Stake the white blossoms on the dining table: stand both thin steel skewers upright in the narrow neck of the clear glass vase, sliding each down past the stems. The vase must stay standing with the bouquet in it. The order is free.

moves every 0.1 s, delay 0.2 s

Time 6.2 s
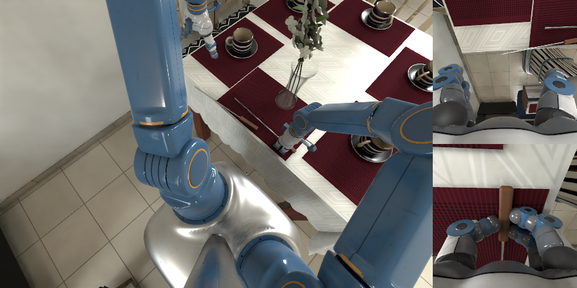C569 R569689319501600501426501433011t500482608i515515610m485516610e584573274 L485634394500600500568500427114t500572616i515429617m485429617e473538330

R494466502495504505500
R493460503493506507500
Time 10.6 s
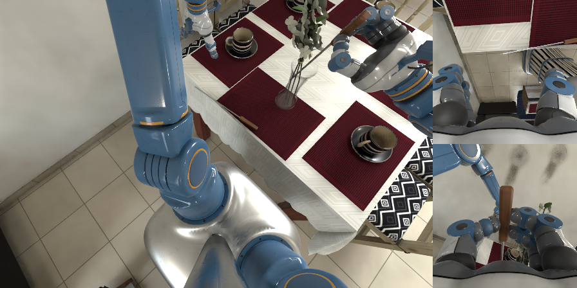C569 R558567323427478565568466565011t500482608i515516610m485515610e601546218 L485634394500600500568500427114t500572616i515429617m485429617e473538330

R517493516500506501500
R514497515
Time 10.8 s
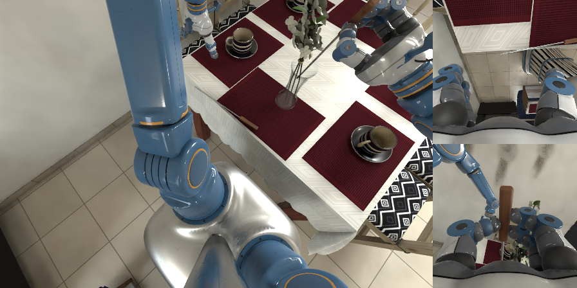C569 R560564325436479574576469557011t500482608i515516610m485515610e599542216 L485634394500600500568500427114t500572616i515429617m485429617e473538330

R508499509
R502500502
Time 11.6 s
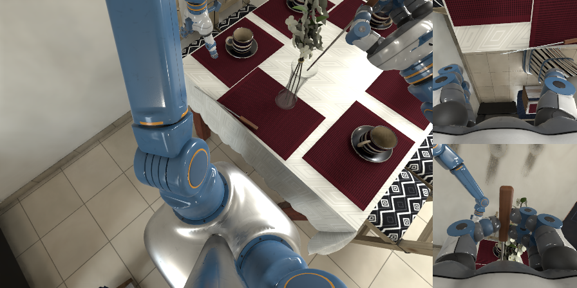C569 R566562331440478577579470553011t500482608i515516610m485515610e600544218 L485634394500600500568500427114t500572616i515429617m485429617e473538330

R503514506
R502520506499500501500
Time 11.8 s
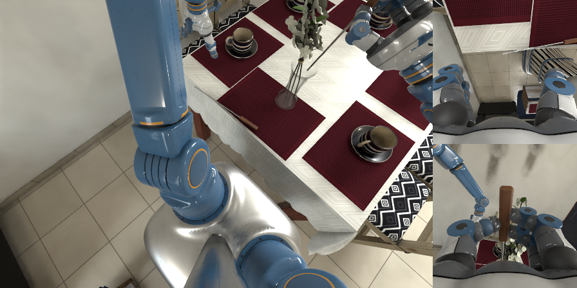C569 R566563332440478577579470553011t500482608i515516610m485515610e600544219 L485634394500600500568500427114t500572616i515429617m485429617e473538330

R502525507
R503529508499501500500
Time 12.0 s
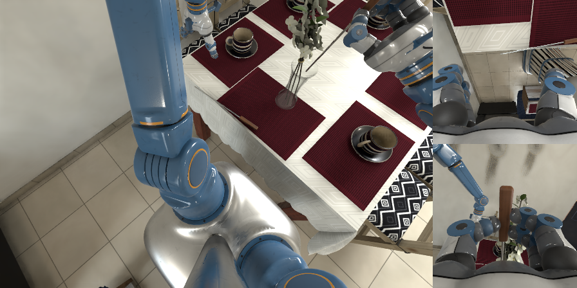C569 R567566333440478577579471553011t500482608i515516610m485515610e602547220 L485634394500600500568500427114t500572616i515429617m485429617e473538330

R503531509498501500500
R503531510
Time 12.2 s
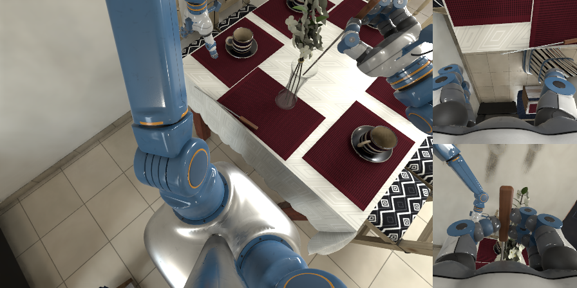C569 R567572335440478577580472554011t500482608i515516610m485515610e604550223 L485634394500600500568500427114t500572616i515429617m485429617e473538330

R502530510499500500500
R503530510498500501500
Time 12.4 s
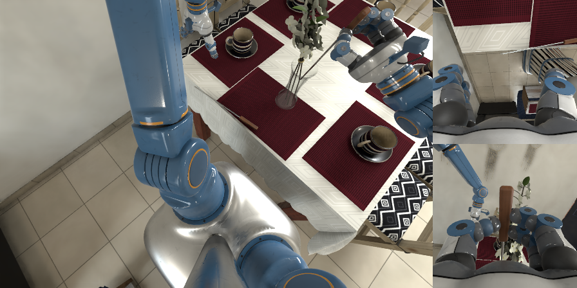C569 R568579337441479578580473553011t500482608i515516610m485515610e606555226 L485634394500600500568500427114t500572616i515429617m485429617e473538330

R503530510
R503530510498500500500
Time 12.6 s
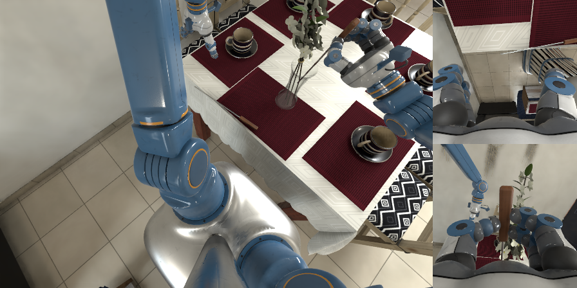C569 R569586339441479578580473554011t500482608i515516610m485516610e609560229 L485634394500600500568500427114t500572616i515429617m485429617e473538330

R503530510
R503530510499501500500
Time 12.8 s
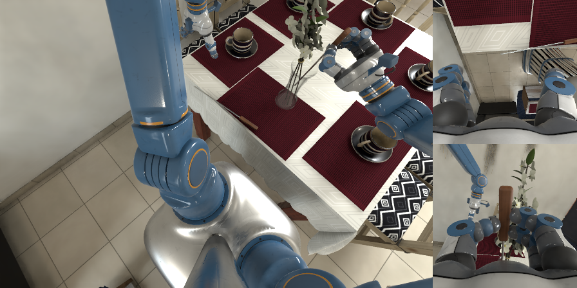C569 R570593341441480578580474554011t500482608i515515610m485516611e610565232 L485634394500600500568500427114t500572616i515429617m485429617e473538330

R503530509
R503530508
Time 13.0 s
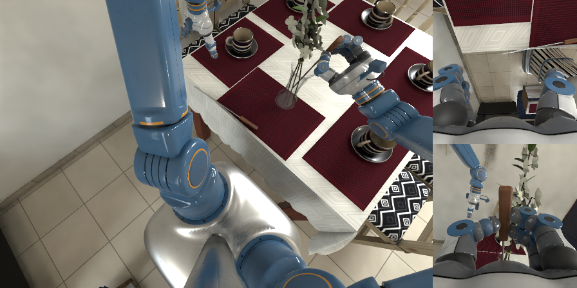C569 R570599344441481578580475554011t500482608i515515610m485516611e611569236 L485634394500600500568500427114t500572616i515429617m485429617e473538330

R502527508
R502523507
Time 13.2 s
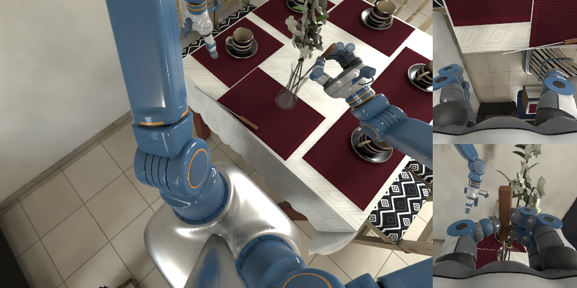C569 R571606346441481579581475554011t500482608i515515610m485516611e612575239 L485634394500600500568500427114t500572616i515429617m485429617e473538330

R501517505
R501512504
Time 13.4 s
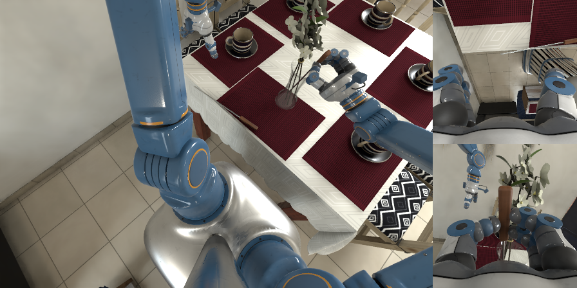C569 R572613348441481579580475554011t500482608i516515610m485516611e612580241 L485634394500600500568500427114t500572616i515429617m485429617e473538330

R501508502
R501505501
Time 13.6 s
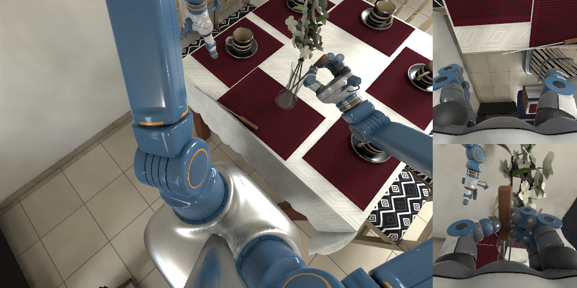C569 R572617349441481579580475554011t500482608i516515610m485516611e612583243 L485634394500600500568500427114t500572616i515429617m485429617e473538330

hold
hold
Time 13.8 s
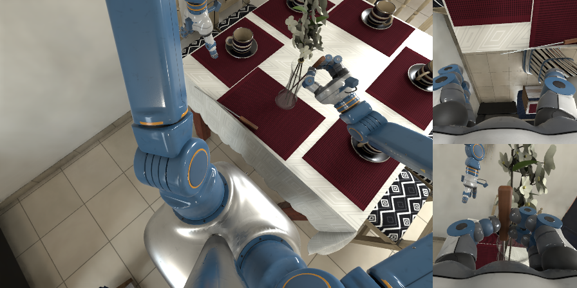C569 R572619350441481579580475554011t500482608i516515610m485516611e612585244 L485634394500600500568500427114t500572616i515429617m485429617e473538330

hold
hold
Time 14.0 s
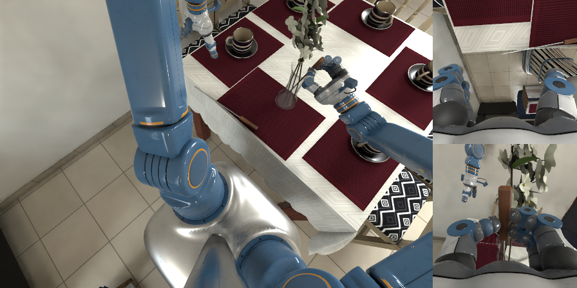C569 R572620350441481579581475554011t500482608i516515610m485516611e612585244 L485634394500600500568500427114t500572616i515429617m485429617e473538330

hold
R499499499
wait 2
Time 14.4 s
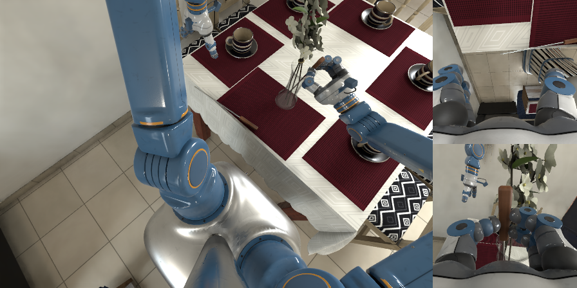C569 R572619350441481579581475554011t500482608i516515610m485516611e612585244 L485634394500600500568500427114t500572616i515429617m485429617e473538330

hold
Rt500504498i500496498m500496498
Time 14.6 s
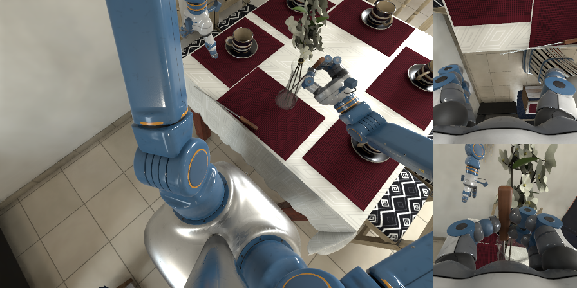C569 R572619350441481579581475554011t500482608i516515610m485516611e612585244 L485634394500600500568500427114t500572616i515429617m485429617e473538330

R500500499t500501500i500499500m500499500
R501500498t500499500i500501500m500501500
Rt500498499i500502499m500502499
R500499498t500498499i500502499m500502499
